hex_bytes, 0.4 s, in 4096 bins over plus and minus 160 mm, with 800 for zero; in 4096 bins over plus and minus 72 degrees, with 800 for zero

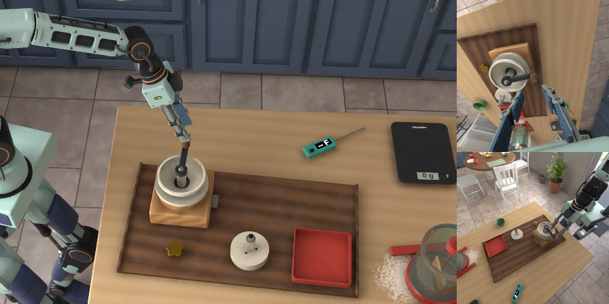R -80 1398 1098, 36 92 -12, 2 12 99, 48. Camera 2551, 2 81 59, 100 -2 0

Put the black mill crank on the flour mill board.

80481080E8037FB805A7B
